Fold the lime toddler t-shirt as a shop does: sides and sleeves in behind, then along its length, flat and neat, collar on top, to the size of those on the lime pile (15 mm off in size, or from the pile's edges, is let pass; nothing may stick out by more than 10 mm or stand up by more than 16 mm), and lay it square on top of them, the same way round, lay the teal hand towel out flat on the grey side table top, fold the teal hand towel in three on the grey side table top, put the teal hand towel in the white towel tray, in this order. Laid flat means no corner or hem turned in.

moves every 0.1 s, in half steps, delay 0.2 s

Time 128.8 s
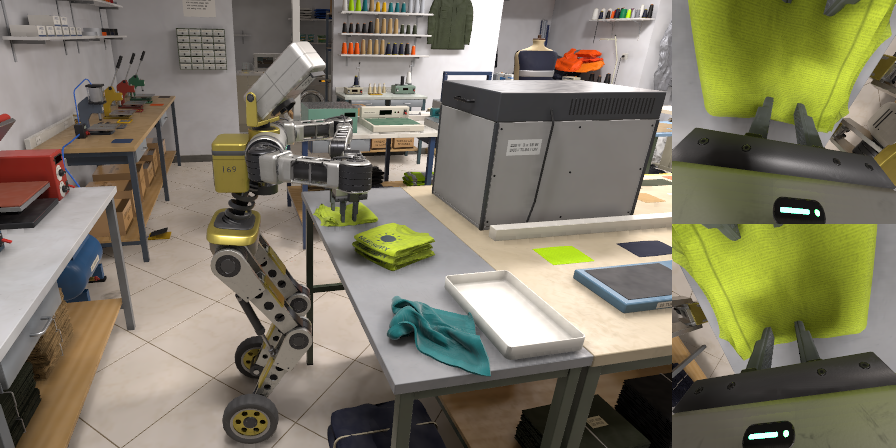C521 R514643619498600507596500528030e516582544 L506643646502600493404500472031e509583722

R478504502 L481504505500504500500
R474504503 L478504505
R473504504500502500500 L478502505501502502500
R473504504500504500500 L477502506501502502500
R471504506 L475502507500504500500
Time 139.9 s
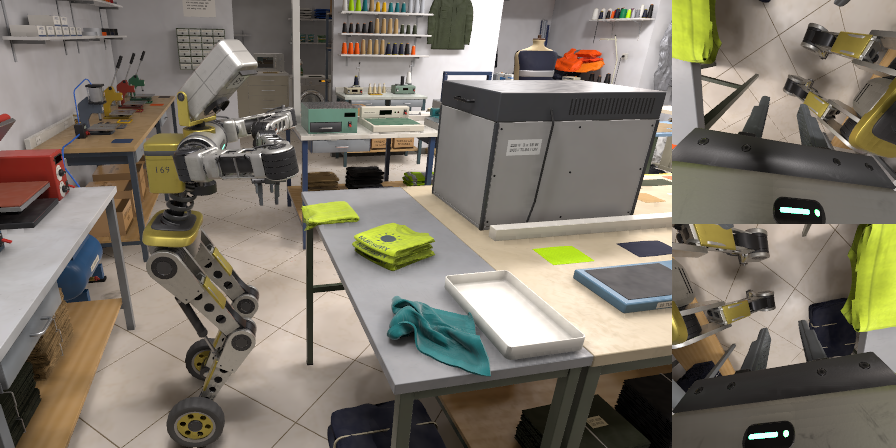C521 R446629617498600506597500526040e465573544 L438628647502600493403500474040e450574721

hold
hold
hold
hold
hold
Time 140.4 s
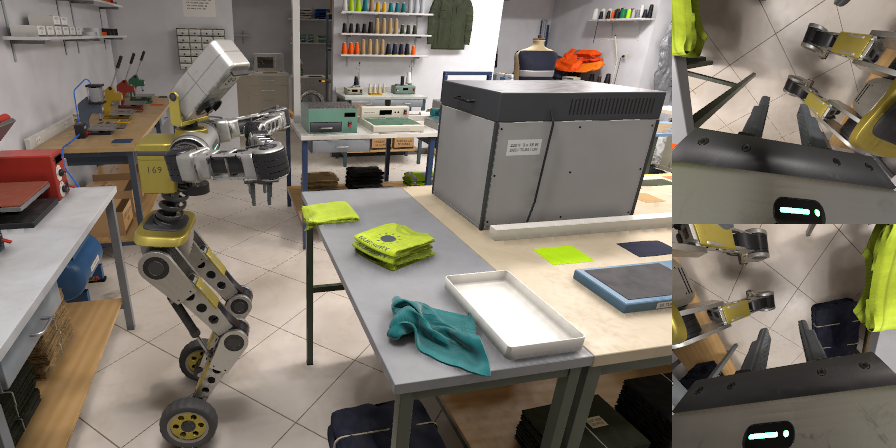C521 R442629617498600506597501526040e461573543 L434629646502600493403500474040e445574721

R507504499500500497500 L507502502500500497500
R516510500502500496504 L514506504501500494505
R530518499504502492500 L525512505500502490500
R543526499504502486509 L536516507500502484504
R550532498506502482500 L544520510502502480500
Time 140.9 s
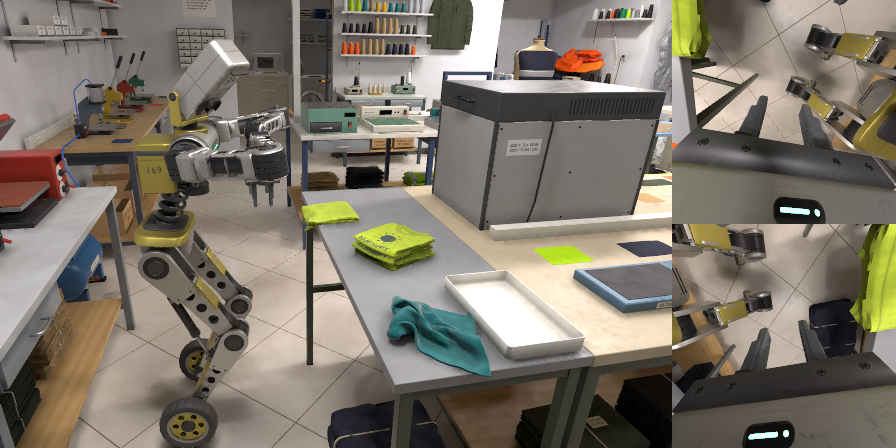C521 R444630617500600507597498526044e461574543 L436629647505600493403503474045e445575721

R554536497508502481504 L549522512502504477504
R553536495508502481500 L547522510502504477500
R549534496506502479505 L543522509502504477505
R543532496506502479500 L538522508501502476500
R537530495508502481504 L535522508501502476504
